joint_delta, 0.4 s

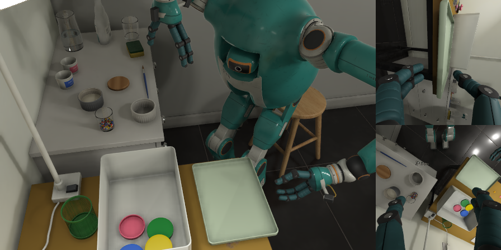R joints 148 52 -86 91 126 -96 -18, 438 -40 381, 0 0 -100, 0 100 0, 126, tips 0 -75 146, 12 74 147, -12 74 147. L joints 69 101 -124 117 -110 -59 -12, 352 352 21, 74 -61 -29, 22 -19 96, 58, tips 0 38 145, 12 -37 147, -12 -37 146. Torso joints 405. Camera 964 548 857, -51 -50 -70, -69 72 -1

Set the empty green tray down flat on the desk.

R502500501499501498500500 L473523519502473490517500t500501500i500500500m500500500 T499
